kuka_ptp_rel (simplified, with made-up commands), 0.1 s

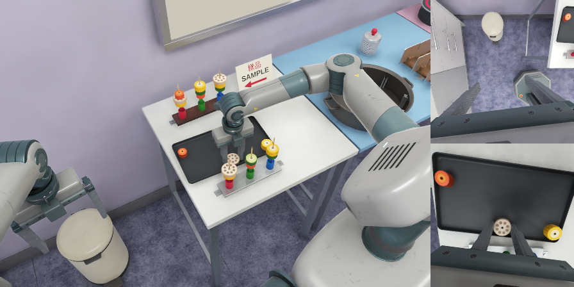R joints 83 29 -96 100 -98 82 85, 593 -115 18, 0 0 -100, -22 -97 0, 48. L joints -22 128 23 112 122 -75 33, 496 416 295, 0 0 -100, 0 -100 0, 128. Torso joints 668. Base. Camera 20 338 1014, 52 -35 -78, -59 -81 -3

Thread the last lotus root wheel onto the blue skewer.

R: PTP_REL {A1 1.31, A2 0.22, A3 0.81, A4 0.62, A5 1.36, A6 1.24, A7 0.41}
R: GRIP(38.1)
